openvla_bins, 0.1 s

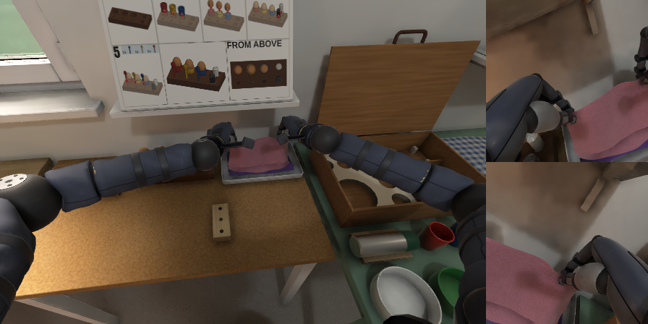R 128 -82 740, -24 36 90, -15 -93 33, 0, tips 15 45 125, 16 58 127, 7 45 63, -10 43 56, -22 41 51. L -28 -59 697, 29 30 91, 9 94 -33, 0, tips 16 -44 125, 17 -57 127, 6 -45 63, -10 -43 56, -22 -42 51. Base. Head -12 46. Camera 616, 0 -69 -72

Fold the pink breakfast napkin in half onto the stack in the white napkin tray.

128 128 128 128 128 128 0 128 128 128 128 128 128 128 128 128 128 128 128 128 128 128 128 129 128 127 128 128 1 128 128 128 128 128 128 128 128 128 128 128 128 128 128 128 128 128 128 128 128
